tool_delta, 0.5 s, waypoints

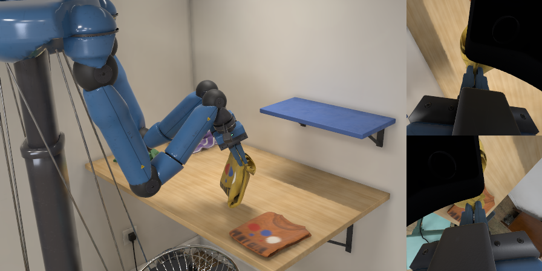R 102 599 1390, 37 93 7, 91 -38 16, 7. L 81 598 1510, 37 93 7, -91 38 -16, 7. Base. Camera 815, -1 34 94, 100 4 0

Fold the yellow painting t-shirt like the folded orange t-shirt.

R501500500500500500499 L499500500500500500498 B500500496
